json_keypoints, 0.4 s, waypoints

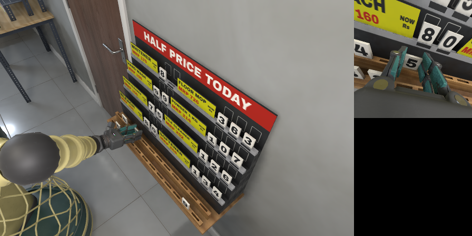R 617 318 83, 62 71 -34, 76 -65 1, 39. Base. Camera 939 -359 989, -11 66 -74, 99 17 -1
{"arm": {"points": [543.4, 232.6, 124.8, 594.8, 337.0, 83.3, 639.5, 298.5, 83.6]}, "base": [0.0, 0.0, 0.000]}

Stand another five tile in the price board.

{"arm": {"points": [543.1, 232.4, 134.0, 598.5, 334.0, 93.7, 636.3, 301.2, 94.1]}}
